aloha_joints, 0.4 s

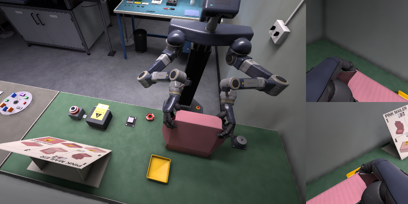R joints 30 72 -54 96 28 -84 104, 643 -122 1071, 55 54 -64, 71 -71 1, 26, tips 16 37 121, 23 70 125, 6 84 125, -10 40 61, -21 39 55. L joints 29 95 -78 93 42 -75 130, 644 60 1070, 55 -53 -64, -70 -71 0, 30, tips 15 -34 122, 24 -72 125, 7 -84 125, -10 -40 63, -21 -40 57. Torso joints 492. Base. Camera 991 -182 1699, -58 -11 -81, -20 98 1
[0.502, 1.658, -1.363, 1.615, 0.730, -1.315, 2.263, 0.31, 0.015, -0.034, 0.122, 0.024, -0.072, 0.125, 0.007, -0.084, 0.125, -0.010, -0.040, 0.063, -0.021, -0.040, 0.057, 0.521, 1.262, -0.938, 1.680, 0.481, -1.466, 1.820, 0.27, 0.016, 0.037, 0.121, 0.023, 0.070, 0.125, 0.006, 0.084, 0.125, -0.010, 0.040, 0.061, -0.021, 0.039, 0.055, 0.492, 0.000, 0.000, 0.000]

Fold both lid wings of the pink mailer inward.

[0.542, 1.639, -1.349, 1.597, 0.763, -1.237, 2.181, 0.00, 0.018, -0.051, 0.115, 0.022, -0.057, 0.121, 0.006, -0.066, 0.121, -0.010, -0.040, 0.058, -0.021, -0.040, 0.054, 0.541, 1.261, -0.916, 1.637, 0.541, -1.415, 1.743, 0.09, 0.017, 0.046, 0.117, 0.023, 0.059, 0.122, 0.006, 0.069, 0.122, -0.010, 0.041, 0.059, -0.021, 0.040, 0.053, 0.492, 0.000, 0.000, 0.000]
